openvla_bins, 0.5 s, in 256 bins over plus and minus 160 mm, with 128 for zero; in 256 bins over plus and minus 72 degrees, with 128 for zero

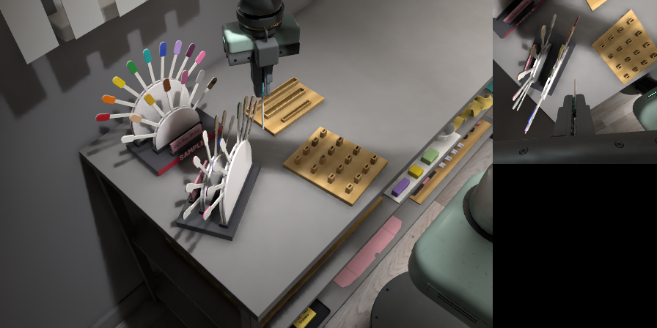R 26 -129 777, 4 65 76, 97 -20 12, 3. Camera 793, -4 -65 -76

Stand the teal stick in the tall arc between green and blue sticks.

88 155 131 130 161 166 0
